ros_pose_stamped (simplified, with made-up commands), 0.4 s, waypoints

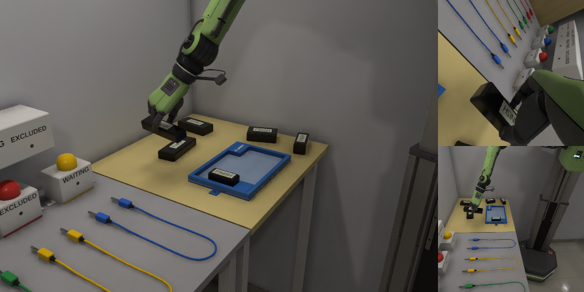R 274 -629 145, -9 -48 -87, 96 18 -20, 20, tips 15 23 124, 15 70 126, 6 45 63, -10 43 56. Base. Camera 807 233 546, -59 -69 -42, -77 64 1
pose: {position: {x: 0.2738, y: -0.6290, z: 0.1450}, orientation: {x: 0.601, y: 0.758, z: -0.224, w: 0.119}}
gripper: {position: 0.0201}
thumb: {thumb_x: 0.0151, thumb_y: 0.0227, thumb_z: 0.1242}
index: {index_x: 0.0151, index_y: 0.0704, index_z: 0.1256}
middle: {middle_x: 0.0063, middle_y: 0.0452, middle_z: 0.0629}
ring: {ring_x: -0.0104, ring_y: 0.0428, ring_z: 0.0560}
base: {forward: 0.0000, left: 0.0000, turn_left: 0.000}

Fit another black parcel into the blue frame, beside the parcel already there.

pose: {position: {x: 0.2379, y: -0.6017, z: 0.1264}, orientation: {x: 0.713, y: 0.654, z: -0.235, w: 0.098}}
gripper: {position: 0.0055}
thumb: {thumb_x: 0.0151, thumb_y: 0.0326, thumb_z: 0.1222}
index: {index_x: 0.0161, index_y: 0.0598, index_z: 0.1225}
middle: {middle_x: 0.0063, middle_y: 0.0445, middle_z: 0.0627}
ring: {ring_x: -0.0104, ring_y: 0.0424, ring_z: 0.0561}
